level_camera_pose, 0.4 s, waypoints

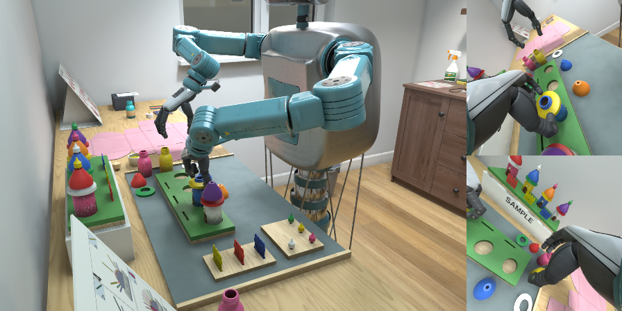R -177 351 1068, 0 100 -1, -92 -1 -39, 62, tips 15 8 125, 21 85 125, 4 85 125. L -94 425 866, 10 99 9, 62 1 -78, 31, tips 16 -15 110, 16 -78 111, 6 -45 63. Base. Camera 520, 0 37 93, 100 1 0
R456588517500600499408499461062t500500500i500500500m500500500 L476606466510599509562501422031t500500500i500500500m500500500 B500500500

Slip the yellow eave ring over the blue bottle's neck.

L476607466510599509562501422031t500501501i500500501
